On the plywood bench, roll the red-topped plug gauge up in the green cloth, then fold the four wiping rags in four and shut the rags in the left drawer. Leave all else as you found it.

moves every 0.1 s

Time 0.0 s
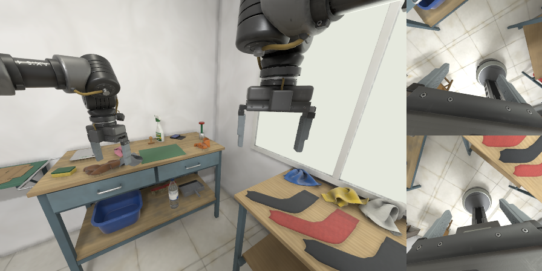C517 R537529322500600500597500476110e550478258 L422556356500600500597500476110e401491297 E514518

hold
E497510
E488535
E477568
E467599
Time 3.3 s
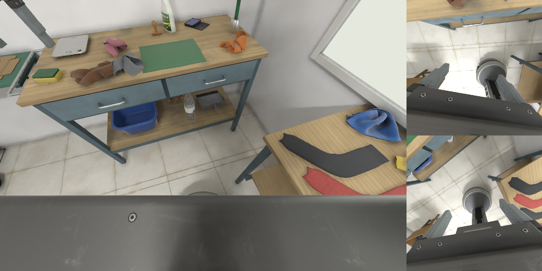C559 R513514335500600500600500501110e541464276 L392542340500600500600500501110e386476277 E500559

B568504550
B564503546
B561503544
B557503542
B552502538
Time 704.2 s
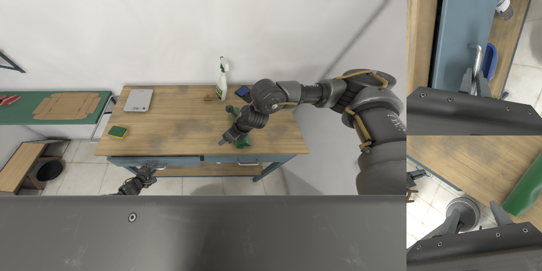C559 R526639331472595516569509571070e605563325 L428704318526565571500574433011e369615248 E500559

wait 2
L501501502
L501501503
L500501505
L500501506
L500501506
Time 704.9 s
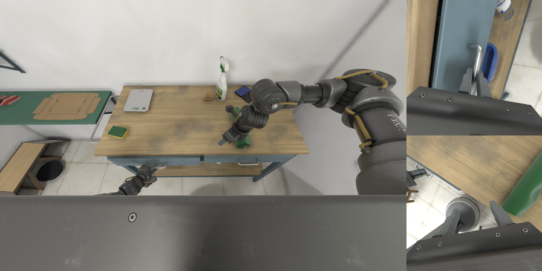C559 R526639331472595516569509571070e605563325 L428704319526565571500574433011e369615249 E500559

L500501506
L500501506
L500501506
L500501505
L500501504
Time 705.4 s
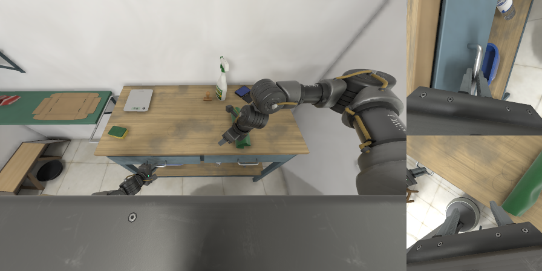C559 R526639331472595516569509571070e605563325 L428704321526565572500574433011e370615250 E500559

L500501504
L500501504
L500501504
L500501504
L500501504
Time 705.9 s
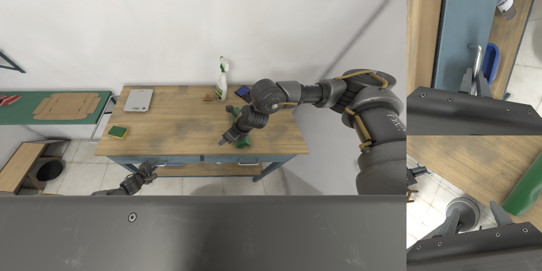C559 R526639331472595516569509571070e605563325 L428704322526565572500574433011e370615251 E500559

L500501504
hold
L500501503
L500501504
L500501505
hold
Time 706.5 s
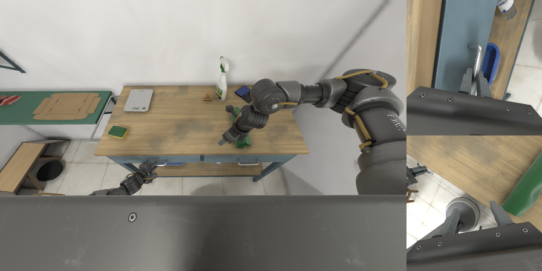C559 R526639331472595516569508571070e605563325 L428704323526565571500574433011e370615251 E500559

L500501501500500500500
hold
hold
hold
hold
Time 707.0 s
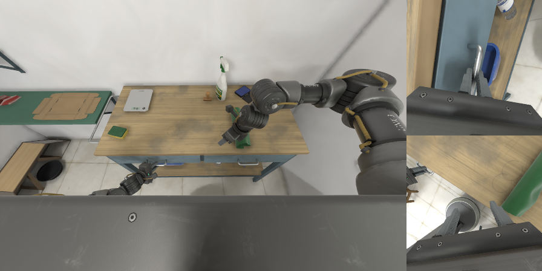C559 R526639331472595516569509571070e605563325 L427704323526565571500574433011e370615251 E500559

hold
L501501501500499500500
L501501501500499500507
hold
L501501501500500500510
L501501501500500500506
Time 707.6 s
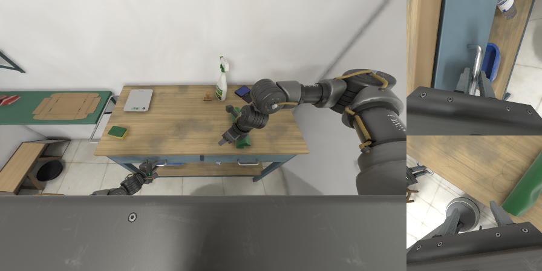C559 R526639331472595516569509571070e605563325 L428705323525565571500574433022e370616251 E500559

L499500500500500500504
hold
hold
hold
L500499499
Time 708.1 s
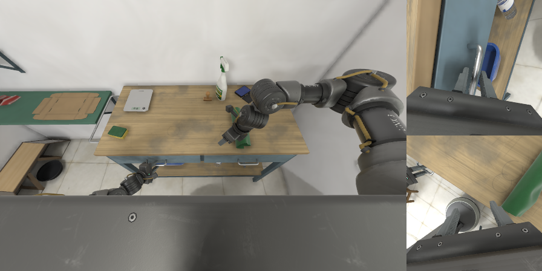C559 R526639331472595516569509571070e605563325 L428705323525565571500574433026e370616251 E500559

L499497497
L498494494
L497492491
L497491490
L497492490
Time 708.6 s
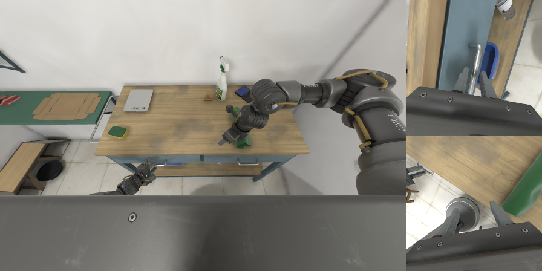C559 R526639331472595516569509571070e605563325 L426701319525565571500574432026e368613249 E500559

L496491490500500500509
L496488487
L494485484501500500517
L494484481
L493483481500500500509
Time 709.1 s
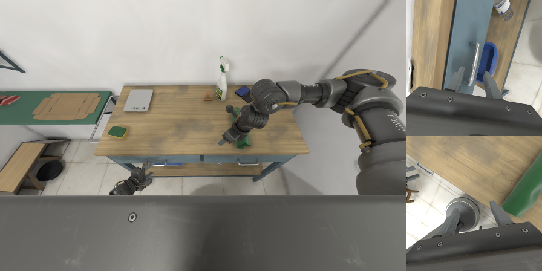C559 R526639331472595516569509571070e605563325 L424695312525565572500574433049e363609244 E500559

L493481480
L491478481500500500509
L490476480
L489474481501500500508
L490476482
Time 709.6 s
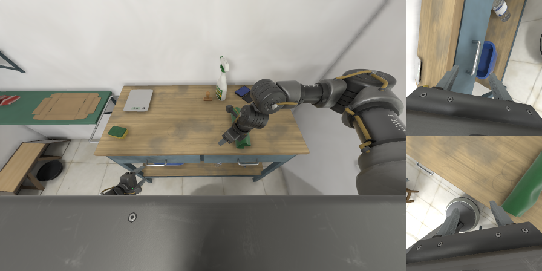C559 R526639331472595516569509571070e605563325 L419683302525565572500574433069e356599239 E500559

L491479485
L493485490
L495490494
L498494497
hold
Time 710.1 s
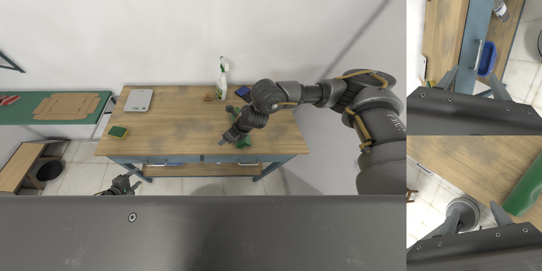C559 R526639331472595516569509571070e605563324 L416677298525565572500574433069e352592236 E500559

hold
hold
hold
hold
hold
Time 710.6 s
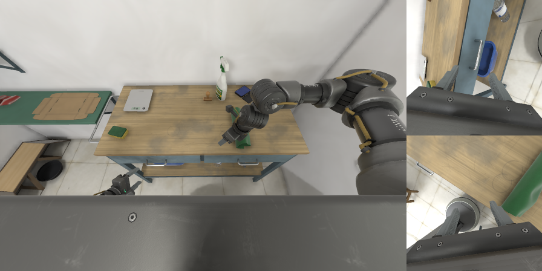C559 R526639331472595516569509571070e605563324 L416677298525565572500574433069e352592236 E500559

hold
hold
hold
hold
hold
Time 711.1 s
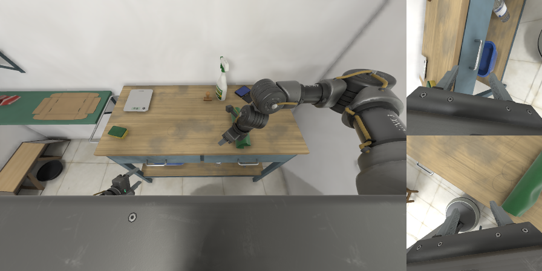C559 R526639331472595516569509571070e605563325 L416677298525565572500574433069e352592236 E500559

done
